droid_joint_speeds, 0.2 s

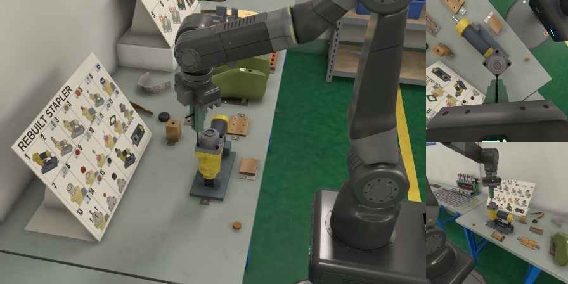R joints -4 17 92 0 71 134, 470 -35 1022, 0 0 -100, -77 64 0, 3. Torso joints 403. Base. Camera 261 821 1673, 15 -77 -62, -98 -20 1

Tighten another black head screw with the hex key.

[0.00, -0.01, -0.04, 0.01, 0.06, -1.14, 1.00, 0.000, 0.000, 0.000, 0.00]
